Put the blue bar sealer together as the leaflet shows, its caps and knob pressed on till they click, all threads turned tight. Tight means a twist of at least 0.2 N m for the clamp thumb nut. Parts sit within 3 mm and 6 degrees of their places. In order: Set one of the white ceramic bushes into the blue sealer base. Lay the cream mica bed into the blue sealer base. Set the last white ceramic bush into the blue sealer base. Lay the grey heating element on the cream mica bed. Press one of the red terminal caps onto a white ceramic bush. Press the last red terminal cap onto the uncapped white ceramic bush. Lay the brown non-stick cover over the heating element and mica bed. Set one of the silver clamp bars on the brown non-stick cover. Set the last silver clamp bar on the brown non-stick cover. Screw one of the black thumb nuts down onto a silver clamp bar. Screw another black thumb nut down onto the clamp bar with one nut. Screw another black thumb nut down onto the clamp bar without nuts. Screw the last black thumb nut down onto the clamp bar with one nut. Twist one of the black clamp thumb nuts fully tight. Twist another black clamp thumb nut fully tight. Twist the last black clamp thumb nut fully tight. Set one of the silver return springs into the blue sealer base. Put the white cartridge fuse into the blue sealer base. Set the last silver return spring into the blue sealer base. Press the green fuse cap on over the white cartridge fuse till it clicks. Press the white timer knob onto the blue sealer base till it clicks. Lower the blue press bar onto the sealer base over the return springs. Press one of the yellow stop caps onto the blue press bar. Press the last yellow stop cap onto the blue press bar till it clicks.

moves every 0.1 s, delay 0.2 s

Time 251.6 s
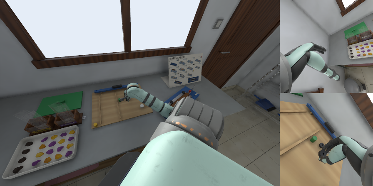C546 R481643370500600500461500592020t513522605i520555605m506554605e553616318 L374528221500600500579500439081t513510603i518411604m503410605e422504142 E448544

R554492492500511499500
R555493492500512499500
R555493492499512499500e534488474
R554492492499512499500e532486474
R553492493500512500500
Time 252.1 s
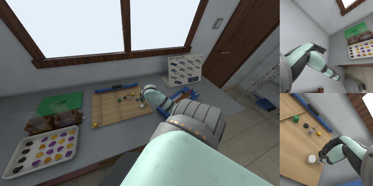C546 R510639366499600500482500598020t513522605i520555605m506554605e573613304 L374528221500600500579500439081t513510603i518411604m503410605e422504142 E448544

R553493493500511500500
R554493493500511499500
R553492493500511499500
R552492492500512499500
R553493492500512499500
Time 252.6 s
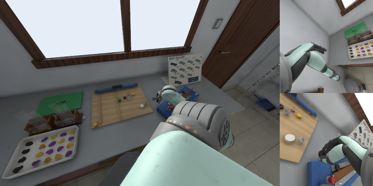C546 R540635363499600500503500600020t513522605i520555605m506554605e589605288 L374528221500600500579500439081t513510603i518411604m503410605e422504142 E448544

R553493493500511499500
R553493493500511500500i500497499m500496498
R545501494500510500500
R533515496500508499500
R520521497
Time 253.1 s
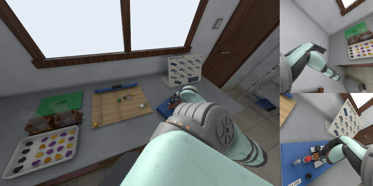C546 R569632359499600500525500597020t513522605i520555605m506554605e598595272 L374528221500600500579500439081t513510603i518411604m503410605e422504142 E448544

R507516499500502499500
R500509500t500505499i500498500m500498500
R499504500500500500500
hold
R500499500m499497499
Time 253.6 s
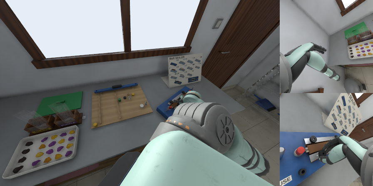C546 R576641358500600500531500595021t513522605i520555605m506554605e596597266 L374528221500600500579500439081t513510603i518411604m503410605e422504142 E448544

hold
hold
hold
hold
R499499501
R498499501
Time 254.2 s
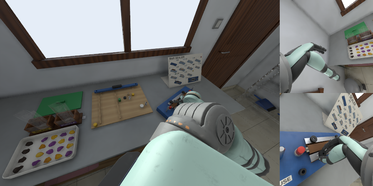C546 R576641358500600500530500595021t513522605i520555605m505554605e596597266 L374528221500600500579500439081t513510603i518411604m503410605e422504142 E448544

hold
hold
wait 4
R501502500500500499500
R501506500
R501508500500500499500
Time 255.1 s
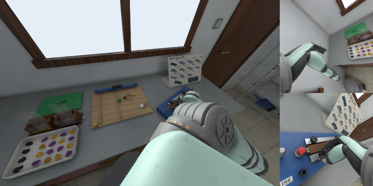C546 R576641358500600500530500595021t513522605i520555605m505554605e595597266 L374528221500600500579500439081t513510603i518411604m503410605e422504142 E448544

R500508500500504499500
R500504500500523500500
R500501500500543500500
R500500501500552499500t500506499i499497499m501498499
R500500501500550499500m501497499
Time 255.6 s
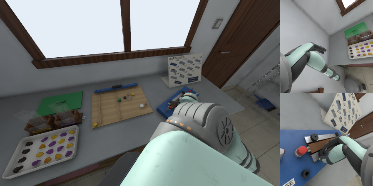C546 R577645358501600500544500590020t513522605i521555605m505554605e591603267 L374528221500600500579500439081t513510603i518411604m503410605e422504142 E448544

R499500501500531499500t502508498
R499500501500511499500
hold
Rt504507499
Rt503505499m500497499
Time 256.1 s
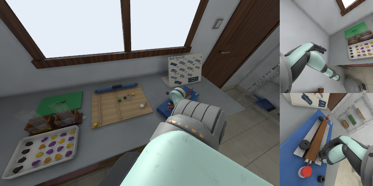C546 R577645358501600500590499543020t511522604i520555605m506554605e568622277 L374528221500600500579500439081t513510603i518411604m503410605e422504142 E448544

R500500501t501502500i500499500m500499500
R500501500500500501500t499500500i500501500m500501500
R503501493t499499500m500502500
R506501488t500498500i500502500m500502500e512493486
R510500492t500497500i500502500m500503500e516491490
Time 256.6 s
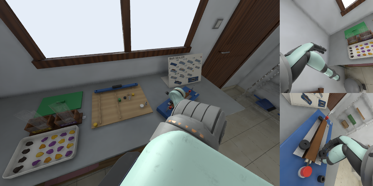C546 R577645358501600500590500543021t511521604i520555605m506554605e568622277 L374528221500600500579500439081t513510603i518411604m503410605e422504142 E448544

R512499500t500497500i500503500m500504500
R501499517t501498500m500504500
R487499530
R477498520t505501500
R476499501t509507500e486508503
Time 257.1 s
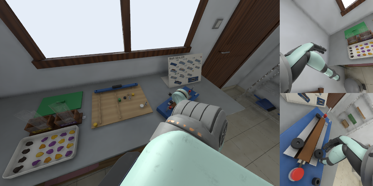C546 R580646358500600500590500543030t507517604i520560605m506559605e571620277 L374528221500600500579500439081t513510603i518411604m503410605e422504142 E448544

R493499478t504503500e504499478
R513499465t501501500e522487464
R523499477e525484477
R523498499i498494499m499495499e518489499
R506498522m499499500e504499523
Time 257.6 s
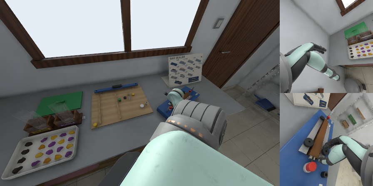C546 R575645354501600500590499543034t513518604i522566606m506564606e572620273 L374528221500600500579500439081t513510603i518411604m503410605e422504141 E448544

R488499533e491506534
R477500522
R477500501t507506500i500501500
R493499477t502503500
R512499464e512493463
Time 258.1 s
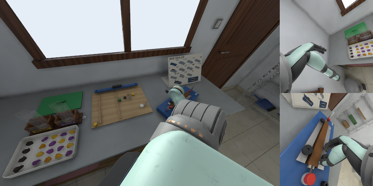C546 R575645363500600500590500543032t511516604i520560605m505560605e572620283 L374528221500600500579500439081t513510603i518411604m503410605e422504142 E448544

R523499477e518488476
R523498500t500499500i498494500m500496499e515490499
R506498523e503499523
R488499533i500499500e491506534
R477500521
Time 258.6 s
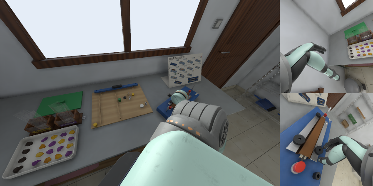C546 R580645355500600500590500543030t513519604i520562605m505561605e575617274 L374528221500600500579500439081t513510603i518411604m503410605e422504142 E448544

R477500501t506507500
R493499477t502503500
R512499464e512493463
R523499477
R522498499
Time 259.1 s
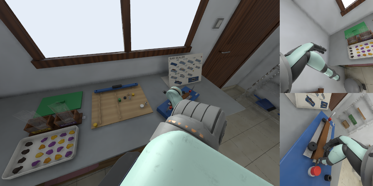C546 R573645358500600500590500543033t513518604i520561605m507566606e571620277 L374528221500600500579500439081t513510603i518411604m503410605e422504141 E448544

R506498522t499500500
R489499533
R478500521e486508522
R477500501t507507500e487508503
R493499477t503503500e498502478
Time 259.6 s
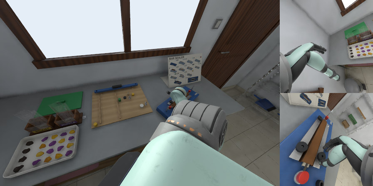C546 R578645362500600500590500543036t507512604i520561605m506560605e573619282 L374528221500600500579500439081t513510603i518411604m503410605e422504143 E448544

R512499464e511493463
R523499477t500499500e516489476
R522498500e514491499
R506498522e503499522
R489499533e491506534
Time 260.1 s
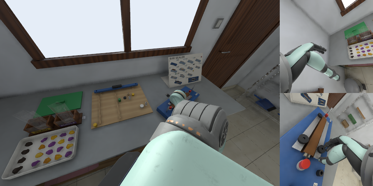C546 R578646353500600500590500543031t513519605i521563605m506561605e575618272 L374528221500600500579500439081t513510603i518411604m503410605e422504141 E448544

R477500521e484509522
R477500501t506507500e484509502
R493499477t502503500e497502478
R512499464e511494463
R523499477e516489476
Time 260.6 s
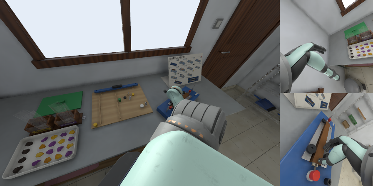C546 R573646361500600500590500543030t512518604i520561605m506560605e571620281 L374528221500600500579500439081t513510603i518411604m503410605e422504141 E448544

R523498500t500499500e514491499
R507498522e503499522
R488499533e491506534
R477499521
R477500501t507507500
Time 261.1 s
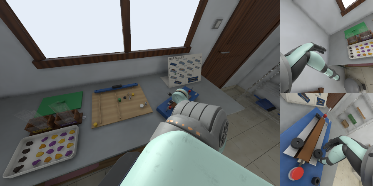C546 R580645358500600500590500543032t509516604i520561605m506560605e576617278 L374528221500600500579500439081t513510603i518411604m503410605e421504143 E448544

R493499477t502503500
R512499464e511493463
R523499477e518488476
R522498500m499496499e515490499
R506498522t499500500e503499522
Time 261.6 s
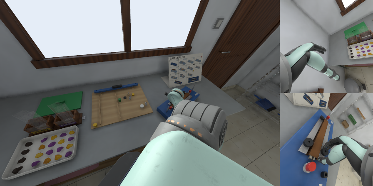C546 R575645354501600500590500543034t513518605i522566606m506564606e574619273 L374528221500600500579500439081t513510603i518411604m503410605e422504141 E448544

R488499533e491506534
R478500521
R477500501t507506500
R493499477t502502500
R512499464t502500500
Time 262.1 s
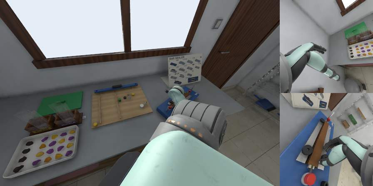C546 R575645363500600500590500543032t511516605i520561605m505560605e573619283 L374528221500600500579500439081t513510603i518411604m503410605e422504142 E448544

R523499477t500499500e518488476
R522498499e517489499
R507498522i499497500e504498522
R489499533i500499500e491507534
R478499521t503502500e484510522
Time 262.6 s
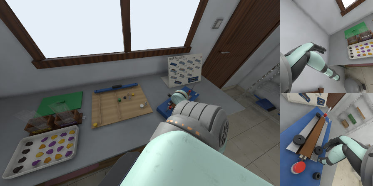C546 R580645355500600500590500543030t513518605i520561605m505560605e577616274 L374528221500600500579500439081t513510603i518411604m503410605e422504142 E448544

R477500501t506507500e484510502
R493499477t502503500e497502478
R512499464e511493463
R523499476t499500500m499494499e517489475
R523498499e514490498
